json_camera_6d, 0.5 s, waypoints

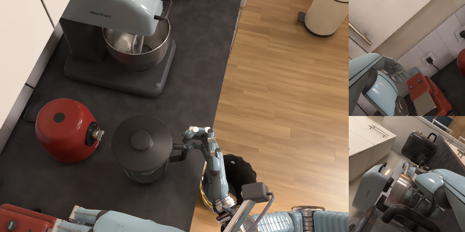R 22 83 830, -96 -28 -6, 23 -88 43, 0, tips 66 134 67, 24 124 113, 5 130 121, -14 121 115, -34 106 98. L -75 173 455, -2 43 90, 97 23 -9, 108, tips 16 -23 126, 25 -155 127, 6 -155 127, -11 -156 122, -28 -156 103. Camera 1847, 2 -43 -90
{"right": {"position": [0.022, 0.083, 0.830], "rotation": [0.176, -0.394, -0.902, 0.227, -0.876, 0.426], "gripper": 0.000, "thumb": [0.066, 0.134, 0.067], "index": [0.024, 0.124, 0.113], "middle": [0.005, 0.130, 0.121], "ring": [-0.014, 0.121, 0.115], "little": [-0.034, 0.106, 0.098]}, "left": {"position": [-0.075, 0.173, 0.455], "rotation": [0.249, -0.871, 0.424, 0.968, 0.234, -0.088], "gripper": 0.108, "thumb": [0.016, -0.023, 0.126], "index": [0.025, -0.155, 0.127], "middle": [0.006, -0.155, 0.127], "ring": [-0.011, -0.156, 0.122], "little": [-0.028, -0.156, 0.103]}}

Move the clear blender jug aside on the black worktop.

{"right": {"position": [-0.010, 0.089, 0.827], "rotation": [0.173, -0.397, -0.901, 0.216, -0.878, 0.428], "gripper": 0.000, "thumb": [0.065, 0.134, 0.067], "index": [0.025, 0.124, 0.113], "middle": [0.005, 0.131, 0.121], "ring": [-0.014, 0.121, 0.115], "little": [-0.034, 0.106, 0.098]}, "left": {"position": [-0.075, 0.173, 0.454], "rotation": [0.249, -0.871, 0.424, 0.968, 0.234, -0.089], "gripper": 0.108, "thumb": [0.016, -0.023, 0.126], "index": [0.025, -0.155, 0.127], "middle": [0.006, -0.155, 0.127], "ring": [-0.011, -0.156, 0.122], "little": [-0.028, -0.156, 0.103]}}
